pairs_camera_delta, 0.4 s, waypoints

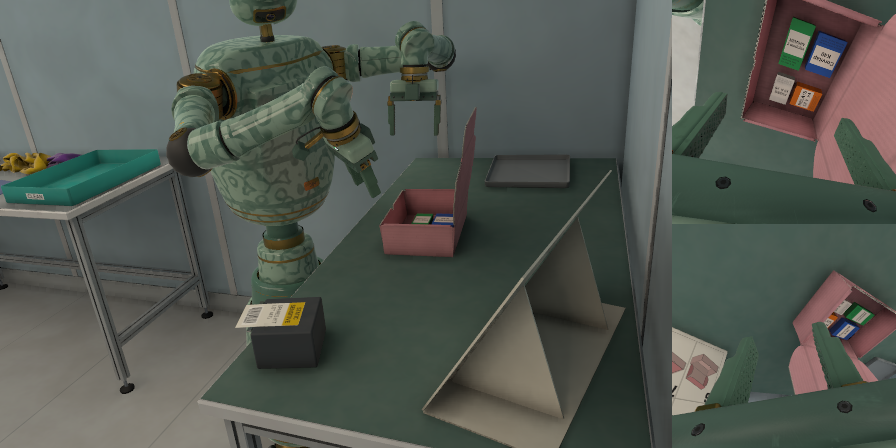R 58 -77 1081, 36 69 63, -47 -45 76, 50. L 193 -231 1377, 4 95 30, 96 4 -26, 97. Base. Camera 595, -12 -92 -38

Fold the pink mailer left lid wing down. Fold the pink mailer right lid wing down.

R: position x=+0 y=+0 z=-1 rotation rx=+0.0 ry=+0.0 rz=+0.0 | L: position x=+0 y=+0 z=+0 rotation rx=+0.0 ry=-0.1 rz=+0.0 | base forward=-17 left=-47 turn_left=+12.6
